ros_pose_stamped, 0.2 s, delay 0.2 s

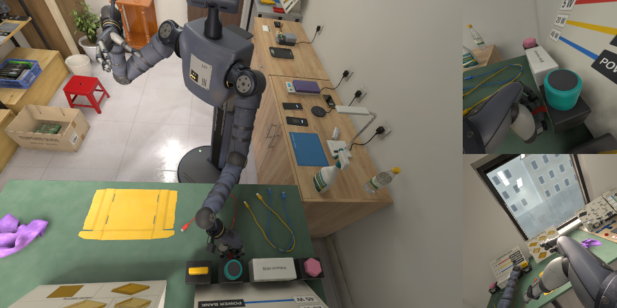R 378 -105 484, -4 93 -36, 99 10 14, 96, tips 15 -12 123, 21 106 124, 4 106 125, -13 107 122, -28 104 102. L 514 570 33, 33 31 -89, 69 -73 0, 3, tips 17 -34 106, 19 -58 108, 6 -45 62, -10 -44 55, -22 -42 51. Base. Camera 690 571 917, -51 -29 -81, -64 76 13
right_pose: {position: {x: 0.3781, y: -0.1055, z: 0.4840}, orientation: {x: -0.524, y: -0.635, z: -0.421, w: 0.381}}
right_gripper: {position: 0.0960}
right_thumb: {thumb_x: 0.0149, thumb_y: -0.0120, thumb_z: 0.1231}
right_index: {index_x: 0.0211, index_y: 0.1056, index_z: 0.1242}
right_middle: {middle_x: 0.0039, middle_y: 0.1063, middle_z: 0.1253}
right_ring: {ring_x: -0.0126, ring_y: 0.1067, ring_z: 0.1216}
right_little: {little_x: -0.0282, little_y: 0.1044, little_z: 0.1022}
left_pose: {position: {x: 0.5143, y: 0.5696, z: 0.0326}, orientation: {x: -0.904, y: -0.358, z: -0.218, w: 0.086}}
left_gripper: {position: 0.0026}
left_thumb: {thumb_x: 0.0170, thumb_y: -0.0338, thumb_z: 0.1063}
left_index: {index_x: 0.0186, index_y: -0.0576, index_z: 0.1082}
left_middle: {middle_x: 0.0063, middle_y: -0.0452, middle_z: 0.0622}
left_ring: {ring_x: -0.0100, ring_y: -0.0437, ring_z: 0.0553}
left_little: {little_x: -0.0223, little_y: -0.0420, little_z: 0.0507}
base: {forward: 0.0000, left: 0.0000, turn_left: 0.000}

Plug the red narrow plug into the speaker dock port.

right_pose: {position: {x: 0.3783, y: -0.1054, z: 0.4839}, orientation: {x: -0.524, y: -0.635, z: -0.421, w: 0.381}}
left_pose: {position: {x: 0.5108, y: 0.5672, z: 0.0298}, orientation: {x: -0.904, y: -0.359, z: -0.217, w: 0.086}}
left_gripper: {position: 0.0101}
left_thumb: {thumb_x: 0.0166, thumb_y: -0.0293, thumb_z: 0.1067}
left_index: {index_x: 0.0183, index_y: -0.0624, index_z: 0.1082}
left_middle: {middle_x: 0.0064, middle_y: -0.0453, middle_z: 0.0622}
left_ring: {ring_x: -0.0102, ring_y: -0.0431, ring_z: 0.0559}
left_little: {little_x: -0.0219, little_y: -0.0420, little_z: 0.0512}
base: {forward: -0.0001, left: 0.0000, turn_left: 0.001}
